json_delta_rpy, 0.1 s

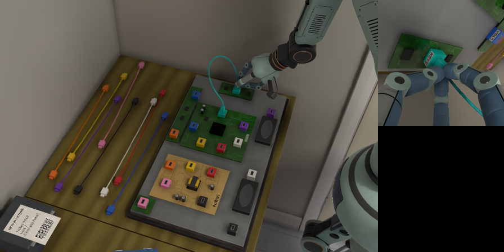R 425 -248 896, 61 -3 -79, 79 1 61, 0, tips 0 -4 145, 8 6 148, -9 6 147. Base. Camera 247 784 1907, 21 -61 -76, -94 -33 0

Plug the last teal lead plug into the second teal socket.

{"arm": {"position": {"x": 0.1, "y": 0.6, "z": 1.0}}}
